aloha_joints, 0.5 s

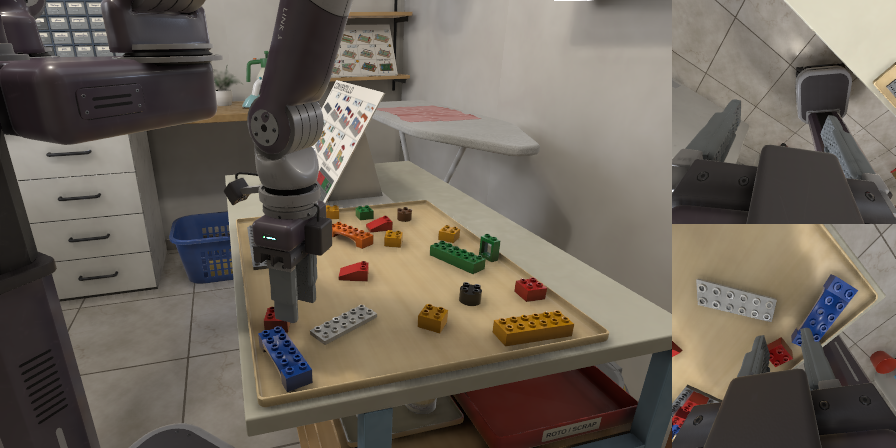R joints 93 36 54 111 -1 -21 -9, 52 -372 62, 1 1 -100, -99 -13 -1, 39. L joints 12 16 17 107 0 40 -28, 410 261 313, -1 0 -100, -27 -96 0, 94. Torso joints 814. Base. Camera -341 -677 362, 79 49 -37, 52 -85 -2
[0.207, 0.280, 0.303, 1.872, -0.001, 0.693, -0.481, 1.00, 1.628, 0.631, 0.943, 1.946, -0.024, -0.371, -0.162, 0.41, 0.814, 0.000, 0.000, 0.000]

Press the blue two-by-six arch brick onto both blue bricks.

[0.206, 0.279, 0.303, 1.872, -0.002, 0.692, -0.480, 1.00, 1.793, 0.654, 0.922, 1.907, 0.000, -0.338, 0.029, 0.41, 0.814, 0.000, 0.000, 0.000]
